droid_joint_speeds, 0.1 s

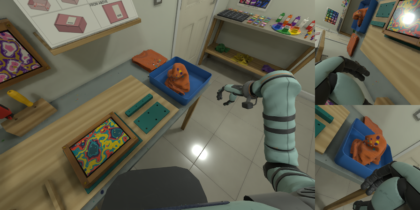R joints 15 36 17 126 92 -123 41, 422 -333 155, 0 0 -100, 94 34 0, 21, tips 13 23 105, 18 57 105, 4 56 105. L joints -10 63 53 108 134 -117 -19, 322 529 257, 24 19 -95, -60 80 1, 68, tips 13 1 105, 18 -79 106, 3 -80 105. Torso joints 257. Base. Camera 126 -6 573, 58 -6 -82, -8 -100 1

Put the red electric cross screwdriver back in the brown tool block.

done
